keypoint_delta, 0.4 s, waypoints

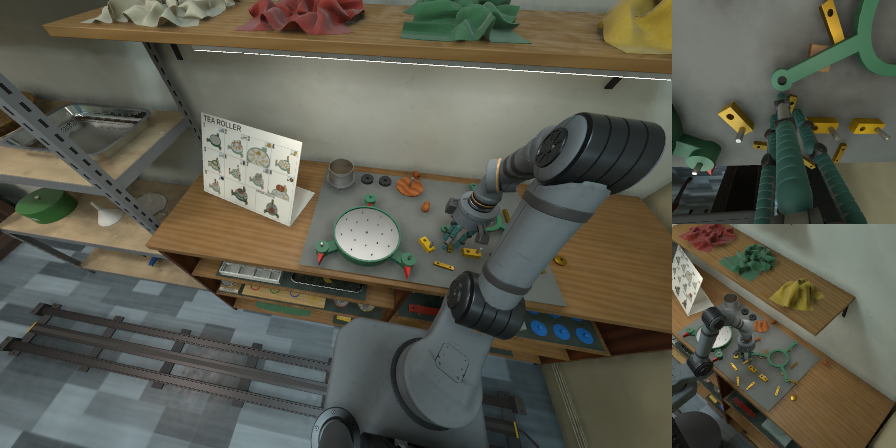R 385 648 397, 0 100 0, 79 0 61, 31. Base. Camera 675, 0 81 59, 100 0 0

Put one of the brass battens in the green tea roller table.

R499500500519500513484500486 B500500500
